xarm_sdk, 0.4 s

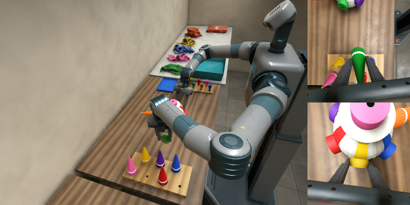R 524 -81 66, 8 25 -97, 95 -31 0, 55. L 496 378 216, 1 -21 -98, -99 -13 2, 44. Base. Camera 285 1012 930, 30 -75 -59, -94 -34 -5
right.set_servo_cartesian([524.4, -81.2, 66.1, 180.0, -15.0, 71.9])
right.set_gripper_position(368)
left.set_servo_cartesian([496.0, 377.6, 215.8, 178.6, -12.3, -82.0])
left.set_gripper_position(295)
base.move(0.0, 0.0, 0.0)

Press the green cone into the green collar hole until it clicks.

right.set_servo_cartesian([518.3, -80.7, 67.2, 180.0, -15.0, 67.1])
right.set_gripper_position(327)
left.set_servo_cartesian([587.6, 275.5, 172.8, 179.6, -45.3, -100.4])
left.set_gripper_position(284)
base.move(-0.1, 0.0, 0.0)
